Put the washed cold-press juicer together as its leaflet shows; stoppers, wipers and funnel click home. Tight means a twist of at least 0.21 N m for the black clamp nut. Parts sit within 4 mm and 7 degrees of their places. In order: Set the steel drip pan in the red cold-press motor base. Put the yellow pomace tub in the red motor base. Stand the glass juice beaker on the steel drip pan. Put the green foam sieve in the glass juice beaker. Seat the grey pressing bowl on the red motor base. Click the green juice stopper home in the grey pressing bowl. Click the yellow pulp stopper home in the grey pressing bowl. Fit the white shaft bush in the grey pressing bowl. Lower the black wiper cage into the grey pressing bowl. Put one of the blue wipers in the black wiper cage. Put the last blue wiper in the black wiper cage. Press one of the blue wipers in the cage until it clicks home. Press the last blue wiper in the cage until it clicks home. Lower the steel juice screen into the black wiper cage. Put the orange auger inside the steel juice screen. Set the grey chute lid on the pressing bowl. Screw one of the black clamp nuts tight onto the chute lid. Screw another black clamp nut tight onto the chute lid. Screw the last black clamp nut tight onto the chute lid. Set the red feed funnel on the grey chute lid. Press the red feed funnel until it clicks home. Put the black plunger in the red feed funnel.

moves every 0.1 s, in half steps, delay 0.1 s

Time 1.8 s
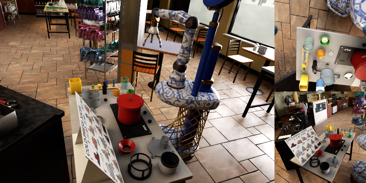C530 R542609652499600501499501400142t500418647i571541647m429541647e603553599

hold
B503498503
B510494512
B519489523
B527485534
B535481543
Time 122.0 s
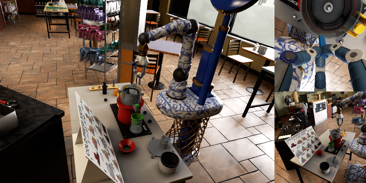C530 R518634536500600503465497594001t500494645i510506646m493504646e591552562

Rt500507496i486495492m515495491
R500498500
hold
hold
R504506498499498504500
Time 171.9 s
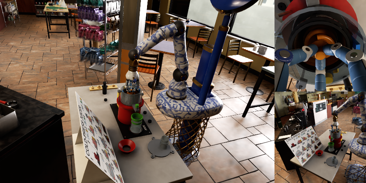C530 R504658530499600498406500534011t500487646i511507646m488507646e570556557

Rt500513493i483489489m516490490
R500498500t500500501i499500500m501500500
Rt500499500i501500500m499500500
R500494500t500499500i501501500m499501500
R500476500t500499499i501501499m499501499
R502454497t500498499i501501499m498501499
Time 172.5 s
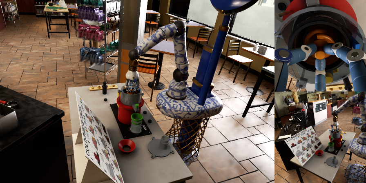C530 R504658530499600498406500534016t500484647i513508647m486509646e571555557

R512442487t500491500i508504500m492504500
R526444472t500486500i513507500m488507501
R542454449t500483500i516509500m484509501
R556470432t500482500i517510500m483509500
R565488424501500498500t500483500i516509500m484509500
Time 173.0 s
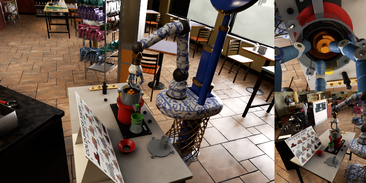C530 R511644522498600498406499534047t500468646i526515646m473516647e581553557

R569502422m490506500
R567514420m495503500
R566524422
R564532425500502500500
R561538426
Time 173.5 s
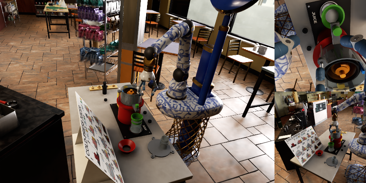C530 R530647500499600499406499534075t500454646i539523646m461523646e583553554

R560546427
R558552431
R554560435
R553566437498500499500
R549570442e457524447
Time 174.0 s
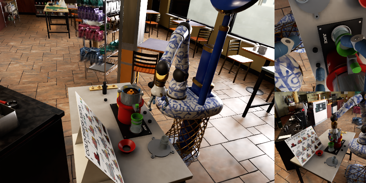C530 R546661481499600500406499535075t500454646i539523646m461523646e574557543

R547576445498500499500
R542580449
R537582455
R531576463
R524566470
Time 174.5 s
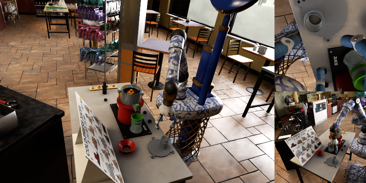C530 R559683467500600500406500535075t500454646i540523646m461523646e565566525

R514548481
R507530490
R505512496
hold
hold
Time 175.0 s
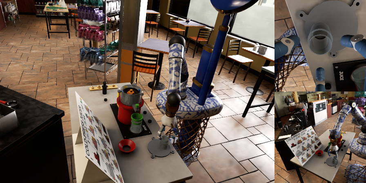C530 R562692463500600499406500535075t500454646i540523646m461523646e565570519

R497500500
hold
R500510500
R500528500
R499540502
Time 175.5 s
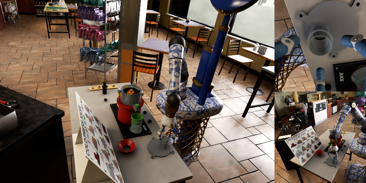C530 R562694463500600499406500535075t500454646i540523646m461523646e564571518

R500546500
R500544500
R500540500
R499528502
hold
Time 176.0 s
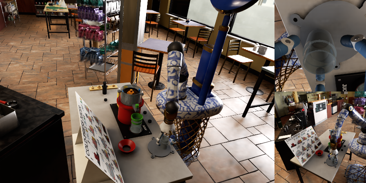C530 R561706463500600499406500535075t500454646i540523646m461523646e562577511

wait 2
R500500500
Rt500503500i498499500m502499500
Rt500505500i496498500m504497500
hold
Rt500505500i496498500m504497500
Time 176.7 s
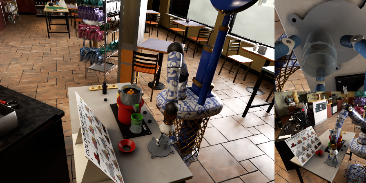C530 R561706463499600499406500535072t500456646i538522646m462522646e563577511

Rt500505500i496498500m504498500
Rt500505500i496497500m504498500
Rt500505500i496497500m504498500
Rt500505500i496498500m504498500
Rt500499500i496498500m504498500
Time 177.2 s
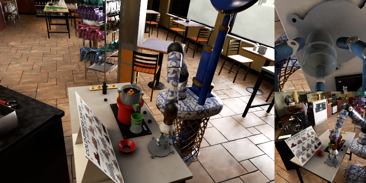C530 R561706463499600499406500535057t500464647i532518646m468518647e563577511

Rt500498500i496498500m504498500
Ri501500500m504498500
Rt500511497i489493496m512493496
Rt500522493i476486490m524486489
Rt500529488i466481482m532482481
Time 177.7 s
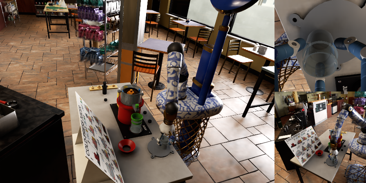C530 R561706463499600499406500535051t500466646i530517646m472516646e562577511

R500494500t500527489
R500474500m531483482
R499448502m531483483
R494422508500498500500e502460551
R487406518500494500500
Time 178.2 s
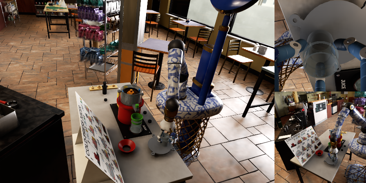C530 R561699463499600499406500534048t500468646i529517646m473516646e563574514

R478400526500490500500
R474400533502486501500
R467404538503482500500
R463408545501478498500
R459412550500474500500
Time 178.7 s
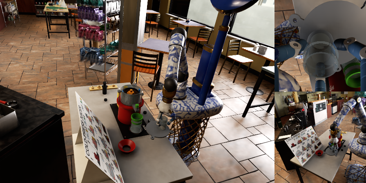C530 R554672471500600499402500522048t500468646i529517646m473516646e568561534

R459416554502470501500
R456420554502466501500
R452424559503462500500
R450428562501458498500
R447430563500454500500
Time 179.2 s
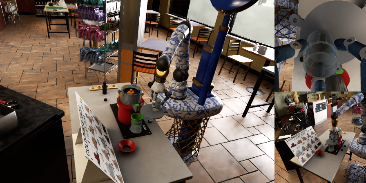C530 R542650487499600499400499490048t500468646i529517646m473516646e579554550

R444434568502450501500
R442440569502448501500
R440446573502444501500
R438452576502442501500
R435462579502444501500
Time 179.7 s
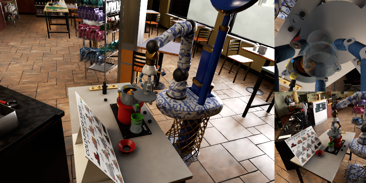C530 R527634506499600499417499444048t500468646i529517646m473516646e587553557

R433472582502444501500
R433486582500446500500
R433502582500452500500
R439520577502462501500
R448530566502470501500
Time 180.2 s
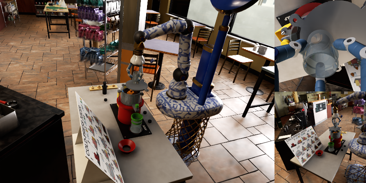C530 R509630528500600499453499412048t500468646i529517646m473516646e584553559

R463530545502480501500
R477524528502490501500
R491514513
hold
Rm531484483
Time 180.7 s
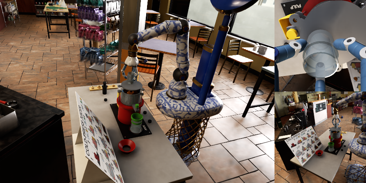C530 R502637537499600500465500406048t500468646i529517646m473516646e577554560

R500498500
hold
R499508502498500499500
R498518503500500497500
R498522503500500497500
R499522502
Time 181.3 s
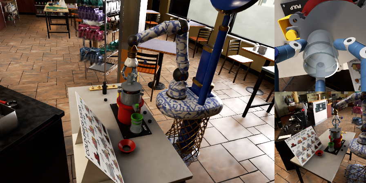C530 R501639537500600500465500406048t500468646i529517646m473516646e576554560

R500522500
R502522501
R500514500
hold
hold
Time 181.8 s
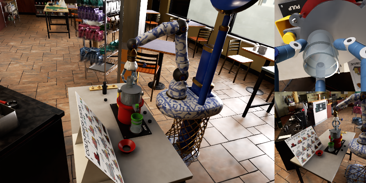C530 R501644537501600500465500406049t500467646i529517646m473516646e574554559

Rt500513496i482489493m517491494
R500498500t500501500i499500500m501500500
Rt500499500i501500500m499500500
R500494500t500499500i501501500m499501500
R500476500t500498500i501501500m499501500
R499454502t500498500i501501500m499501500
R489442512t500494500i505502500m494503500
R472440524i504502500
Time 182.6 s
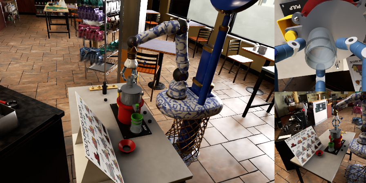C530 R501637538500600500465500406056t500464646i532519646m471518646e576554560

R451454544500498500500
R434476561
R425502569
R428524569502498501500m499500500
R433542562
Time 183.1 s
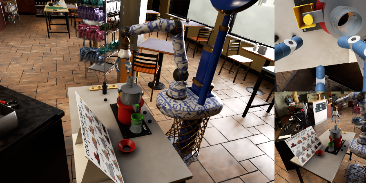C530 R485631552501600499466500406065t500459646i535521646m465521646e563558562

R438556559500498503500
R442570552
R448578549
R454584543
R457588538500498503500
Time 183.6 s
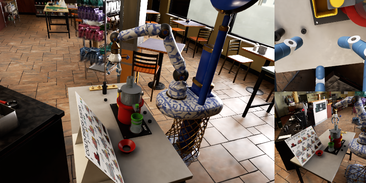C530 R471646566501600500467500405066t500459646i535521646m465520646e549564566

R463592535
R465594531
R468596527
R472598524
R476600522
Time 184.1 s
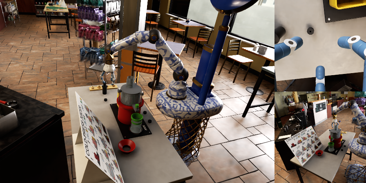C530 R460671575500600500468500405066t500459646i535521646m465520646e534576571

R478600521
R480598518500498503500
R481592516
R487574511
R493550507
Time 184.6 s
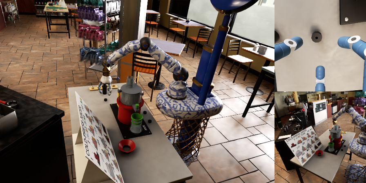C530 R453699582500600500469500405066t500459646i535521646m465520646e521593575

R496534505
R496526505
R499514502
R500504500
hold
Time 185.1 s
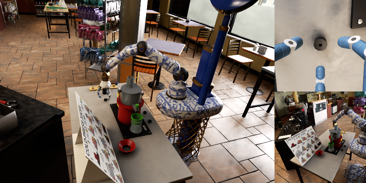C530 R452707583499600500469500405066t500459646i535521646m465520646e519597576

hold
R498516499t500504500i496497500m504498500
R498532499
R500536500t500504500m504498500
R503530500t500500501i499500500m501499500
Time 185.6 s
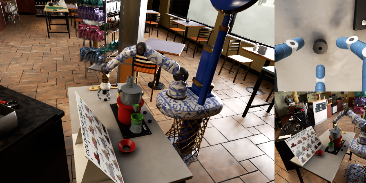C530 R452711583499600500469500405059t500463646i532518646m468519646e518599576

R503516500t500512497i484491495m515491495
R500506500t500501500i498499500m501499500
R500500500t500511497i487492496m513492496
Rt500496501i506504502m494503502
Rt500500501i501501502m499501502
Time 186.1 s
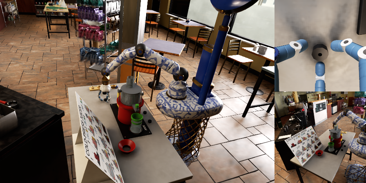C530 R452715582499600500469500405038t500471645i522513644m477513644e517602576

Rt500501502i500500503m500500503
Rt500503501i498498501m502499501
Rt500504500i496497500m504498500
Rt500505500i495497500m505497500
Rt500505500
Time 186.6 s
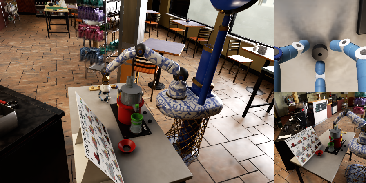C530 R452714582499600500469500405036t500473646i522512647m477513647e517602576

Rt500504500i495498500m504497500
Rt500505500i495497500m505497500
Rt500505500i495497500m505497500
Rt500505500i495497500m505498500
Rt500503499i495497498m505497498
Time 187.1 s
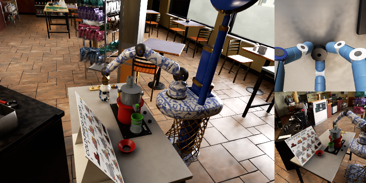C530 R452714582499600500469500405024t500479647i517510647m483510647e517602576

Rt500511495i485491491m515491492
Rt500518490i476486483m524486484
Rt500521489i474485482m526485482
R500494500
R500474500i476485483
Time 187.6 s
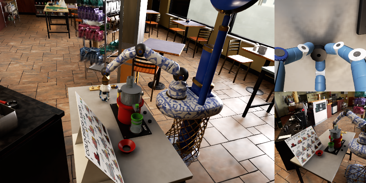C530 R452714582499600500469500405020t500480646i514509646m485509646e517602576

R501448498m524485483
R506422495500498500500
R513404489500494500500
R520398482500490500500
R524398478501488498500
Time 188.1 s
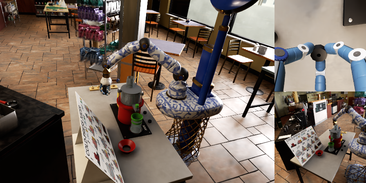C530 R454695581498600500472500404020t500480646i514508646m485509646e522591575

R530400472500482497500
R534402470500478497500
R536404467500474500500m523484484
R540408462500470500500
R545410458500464497500
